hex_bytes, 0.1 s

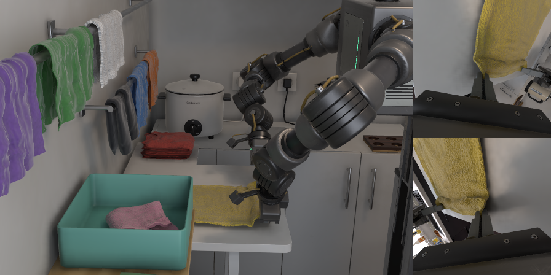R 166 620 1536, -1 79 -62, 2 62 79, 3. L 161 620 1309, 1 79 62, 2 -62 79, 3. Base. Camera 645, 0 30 95, 100 -1 0

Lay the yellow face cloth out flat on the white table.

7E48047FE800800800FFF7F17FD8008037E17EEFFF800800800
